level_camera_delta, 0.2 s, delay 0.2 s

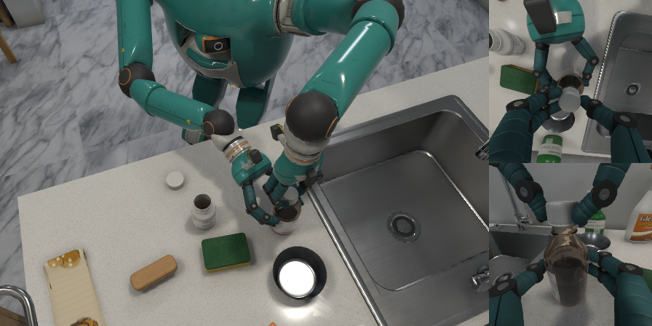R 100 740 351, 60 25 -76, -79 0 -62, 52, tips 0 -40 145, 12 29 146, -12 30 146. L 107 663 350, 0 100 0, 90 0 44, 23, tips 0 21 145, 12 -20 146, -12 -19 146. Camera 809, 2 84 53, 100 -3 0

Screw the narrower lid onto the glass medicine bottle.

R500500500500500500485t500524494i500480495m500480495 L499503500501538500485t500481493i500516494m500515495
